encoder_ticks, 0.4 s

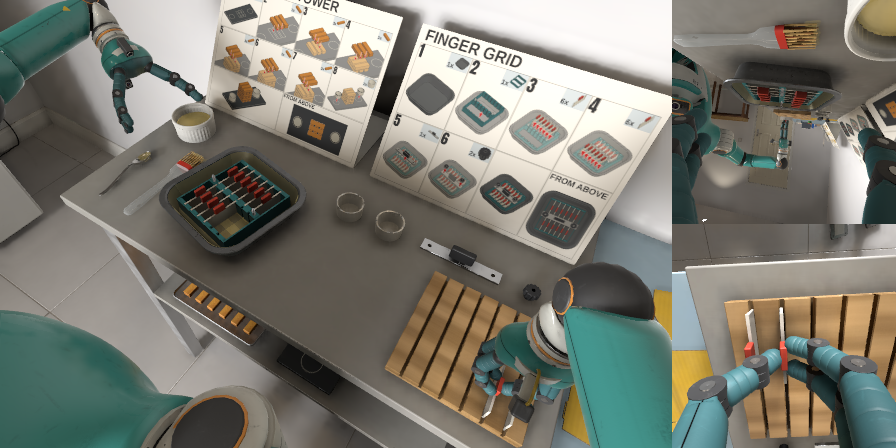R joints 102 140 -76 121 113 -83 -70, 296 -513 54, 1 1 -100, 25 97 1, 1, tips 0 -10 145, 12 9 146, -12 9 147. L joints 119 50 -84 28 -21 112 -7, 604 164 123, -41 -77 -49, 90 -44 -6, 126, tips 0 75 146, 12 -73 146, -12 -73 146. Torso joints 340. Camera 68 -328 594, 61 15 -78, 29 -96 4
3211,3644,1179,3423,3333,1107,1249,1,0,-10,145,12,9,146,-12,9,147,3403,2622,1092,2370,1809,3319,1970,126,0,75,146,12,-73,146,-12,-73,146,340

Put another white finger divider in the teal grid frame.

3214,3626,1282,3434,3377,1033,1313,0,0,2,140,12,1,143,-12,-1,143,3403,2621,1092,2368,1809,3320,1970,126,0,75,146,12,-73,146,-12,-73,146,340
